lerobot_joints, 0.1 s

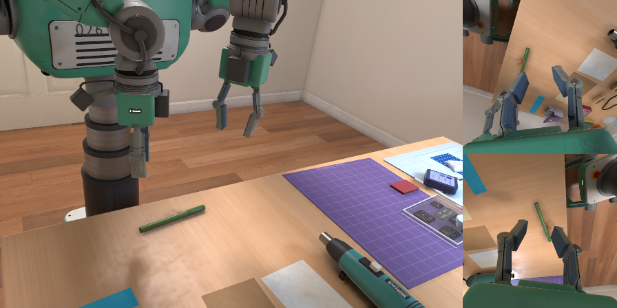R joints 129 19 50 114 -61 -55 15, 424 -109 894, 1 3 -100, -85 53 1, 40. L joints 142 1 38 100 -27 -49 -10, 466 54 948, 1 -6 -100, 86 52 -2, 40. Torso joints 228. Camera 916 -345 1213, -66 58 -47, 61 78 11
{"right_j1.pos": 128.9, "right_j2.pos": 18.6, "right_j3.pos": 50.5, "right_j4.pos": 113.7, "right_j5.pos": -61.0, "right_j6.pos": -54.8, "right_j7.pos": 14.9, "right_grip.pos": 34, "left_j1.pos": 142.0, "left_j2.pos": 0.5, "left_j3.pos": 37.6, "left_j4.pos": 99.9, "left_j5.pos": -27.1, "left_j6.pos": -49.0, "left_j7.pos": -10.4, "left_grip.pos": 34, "t1.pos": 228.2}

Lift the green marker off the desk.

{"right_j1.pos": 125.4, "right_j2.pos": 18.0, "right_j3.pos": 50.7, "right_j4.pos": 112.8, "right_j5.pos": -64.5, "right_j6.pos": -53.7, "right_j7.pos": 7.3, "right_grip.pos": 34, "left_j1.pos": 140.3, "left_j2.pos": 1.5, "left_j3.pos": 39.4, "left_j4.pos": 101.8, "left_j5.pos": -30.2, "left_j6.pos": -47.4, "left_j7.pos": -16.9, "left_grip.pos": 34, "t1.pos": 227.9}
